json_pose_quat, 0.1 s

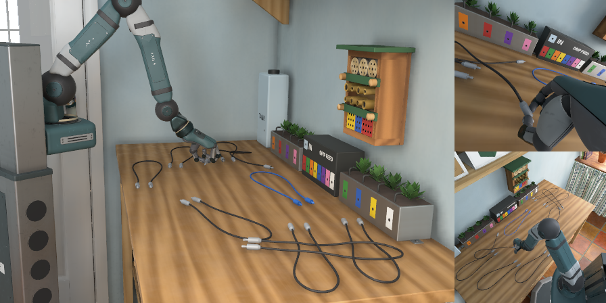R 451 -270 28, 26 14 -96, 52 -86 2, 2, tips 18 34 107, 18 57 108, 6 45 63. Base. Camera -799 -1538 479, 71 67 -22, 69 -73 2
{"arm": {"position": [0.451, -0.270, 0.028], "rotation": [0.032, -0.953, -0.265, -0.145], "gripper": 0.002, "thumb": [0.018, 0.034, 0.107], "index": [0.018, 0.057, 0.108], "middle": [0.006, 0.045, 0.063]}, "base": [0.000, 0.000, 0.000]}

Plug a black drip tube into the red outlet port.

{"arm": {"position": [0.421, -0.250, 0.022], "rotation": [0.040, -0.958, -0.177, -0.224], "gripper": 0.000, "thumb": [0.019, 0.043, 0.102], "index": [0.020, 0.049, 0.104], "middle": [0.007, 0.044, 0.063]}}
